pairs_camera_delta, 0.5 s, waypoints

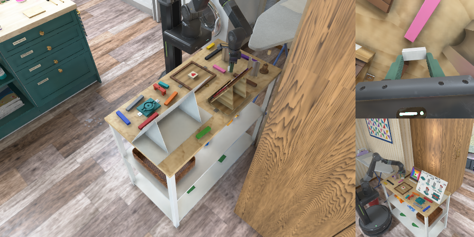R 331 -317 1618, 3 63 78, 13 -77 62, 47. Base. Camera 1949, -4 -63 -78

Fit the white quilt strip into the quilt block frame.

position x=-85 y=-6 z=-36 rotation rx=-0.5 ry=-8.6 rz=-10.8 grip=-6
